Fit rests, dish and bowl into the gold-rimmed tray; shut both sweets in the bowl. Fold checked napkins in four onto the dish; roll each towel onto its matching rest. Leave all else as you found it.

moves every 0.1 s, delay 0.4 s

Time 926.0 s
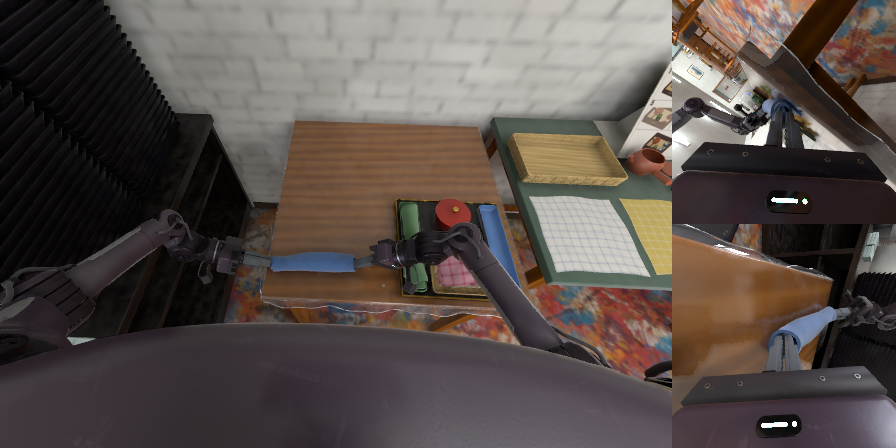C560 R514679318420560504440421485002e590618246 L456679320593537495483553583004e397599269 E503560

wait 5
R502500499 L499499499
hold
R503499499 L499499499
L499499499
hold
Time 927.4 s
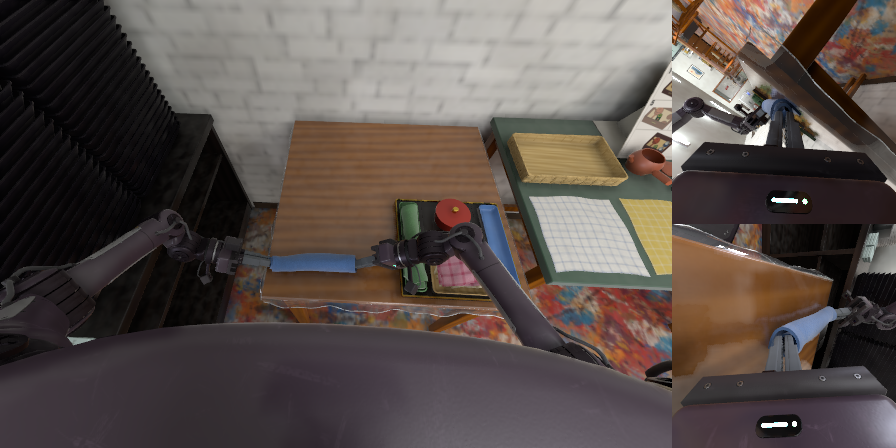C560 R515679317420560504440421485003e590617246 L455679320593537495483553583004e397599269 E503560

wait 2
R502499499498502501500 L499499499498499501500
R502499499495504501500 L499499499496498501500
R502500499493506501500 L499499499493497501500
R502500499491507501500 L500500499491496501500e499499503
R501499499490508501500 L500500499490496501500
R501499500490508501500 L499499499490496501500
R502499499490508502500 L499498499490496501500
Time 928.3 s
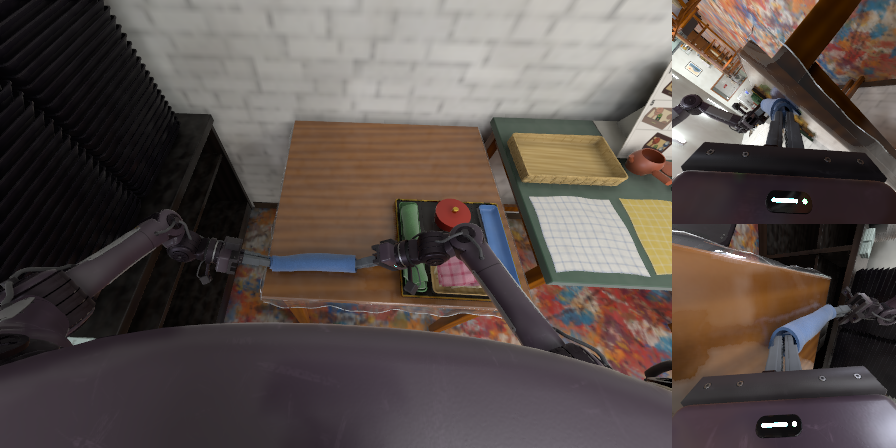C560 R515679317420559504441420491003e590618246 L455679320593537496481557580004e397599269 E503560

R502500499489508502500 L499499498490496501500
R502500499489508502500 L500499498490496501500
R502499500490507501500 L500499499491496501500e498498503
R501499499490507501500 L499499499491496501500
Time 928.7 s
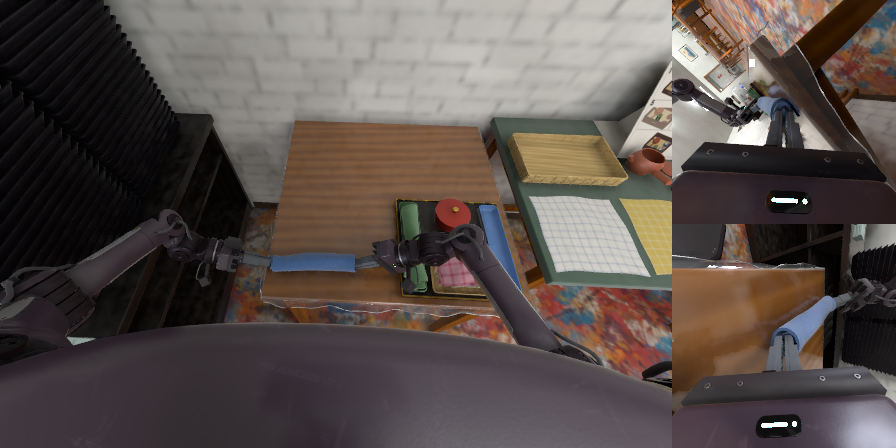C560 R515679318419558504442419509003e588618246 L455679320593537496476567570004e397599269 E503560

R501499499489508502500 L499499499490496501500
R502500499489508502500e502499502 L499499499490496501500
R502499499489507501500 L499499499490496501500
R502499499489507501500 L500499499490496501500
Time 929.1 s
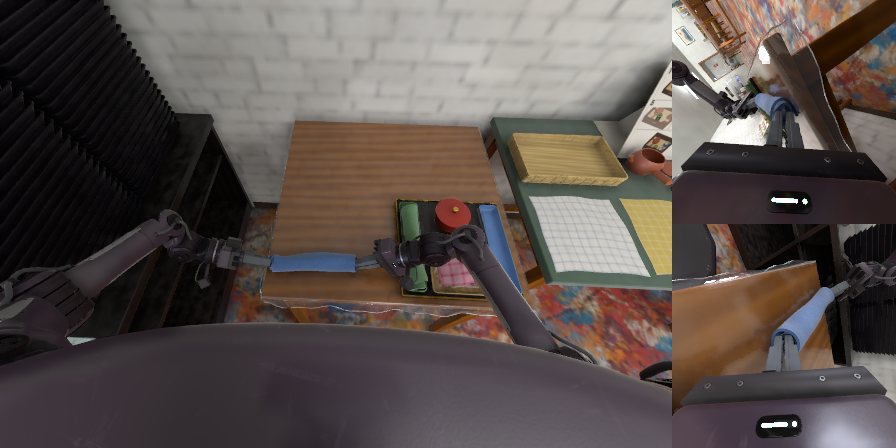C560 R515679318418557504446420528003e587619245 L455679320593537496472576558004e397599269 E503560

R502500499489508502500 L500499499490496501500e499497504
R502500499490507501500 L499499499491496500500
R501499499490507501500e503499503 L499499499491496501500
R502499500489507501500e507497504 L500499499490496501500
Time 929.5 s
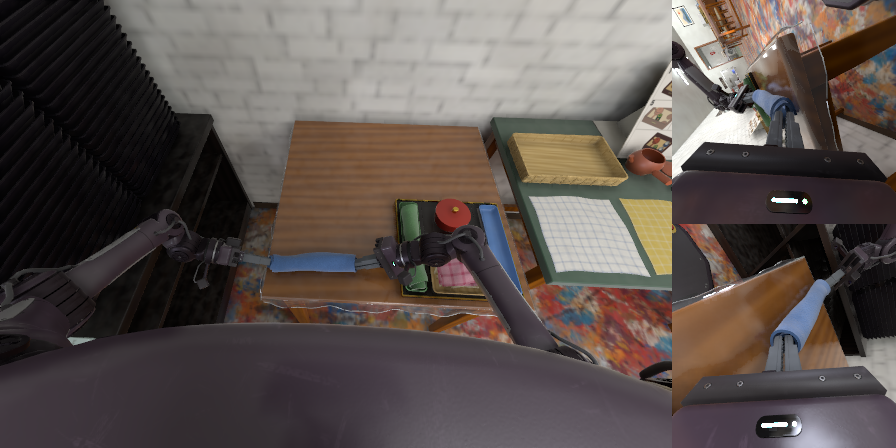C560 R515678317417555504453425546002e587619246 L455679320593538496468584544004e397599269 E503560

R502499499489507502500 L500499499490497501500
R502500499492506501500 L500499499492497500500
R501500499494504501500 L499499499495498500500
hold
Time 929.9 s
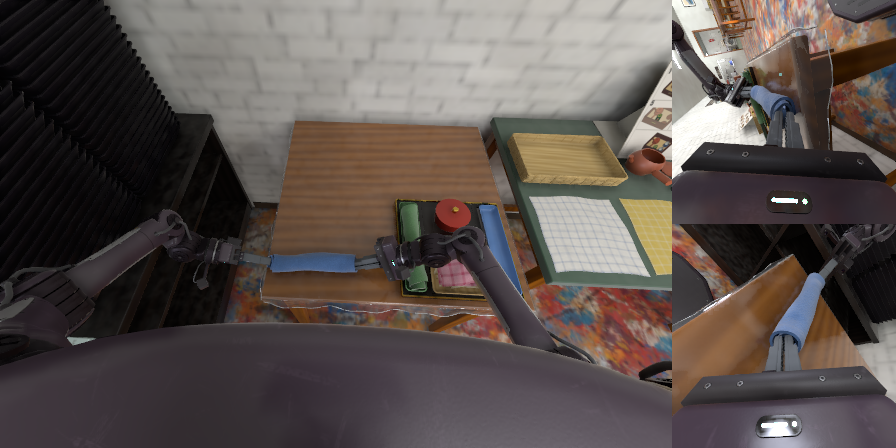C560 R515678317416554504460433562002e587619246 L455679320593537496465589530004e397599269 E503560

R501499499499501500500 L499499499499499501500
R502500499
hold
hold
